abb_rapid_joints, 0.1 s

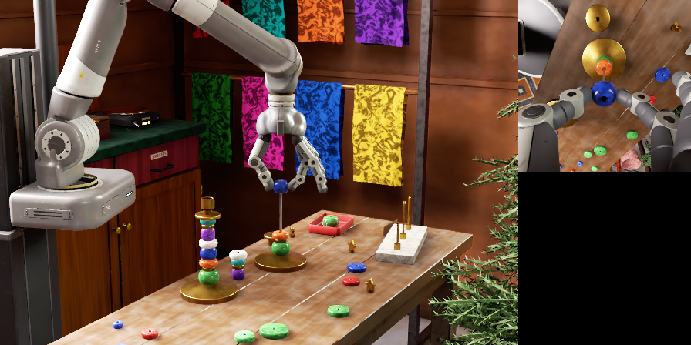R joints -3 15 11 108 -22 66 -12, 537 109 202, 0 0 -100, 98 17 0, 30, tips 0 -28 176, 30 96 176, 0 25 177, -30 95 176. Torso joints 733. Camera 934 -1740 669, -23 95 -23, 97 24 0
MoveAbsJ [-3.1,15.4,11.3,108.4,-21.7,66.2,-12.1], vmax, fine, tool0;
g_MoveTo 29.7;
Set_thumb [0.0,-28.2,175.8];
Set_index [30.3,95.9,175.5];
Set_middle [0.0,24.7,177.5];
Set_ring [-30.3,95.2,175.8];
Set_torso [733.5];

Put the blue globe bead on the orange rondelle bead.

MoveAbsJ [-3.4,18.3,11.0,110.8,-20.5,59.8,-9.4], vmax, fine, tool0;
g_MoveTo 15.2;
Set_thumb [0.0,-17.7,172.8];
Set_index [30.3,95.5,175.7];
Set_middle [0.0,8.8,172.5];
Set_ring [-30.3,94.8,176.0];
